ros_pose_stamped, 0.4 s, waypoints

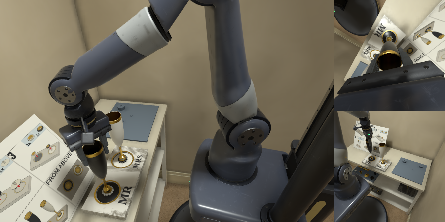R 442 144 210, 0 0 -100, 50 87 0, 52. Base. Camera 142 444 638, 22 -77 -60, -96 -27 -2
pose: {position: {x: 0.4423, y: 0.1437, z: 0.2097}, orientation: {x: 0.259, y: 0.966, z: 0.001, w: 0.000}}
gripper: {position: 0.0522}
base: {forward: 0.0000, left: 0.0000, turn_left: 0.000}

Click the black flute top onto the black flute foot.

pose: {position: {x: 0.4422, y: 0.1437, z: 0.2093}, orientation: {x: 0.259, y: 0.966, z: 0.001, w: 0.000}}
gripper: {position: 0.0723}
base: {forward: 0.0002, left: 0.0000, turn_left: 0.000}
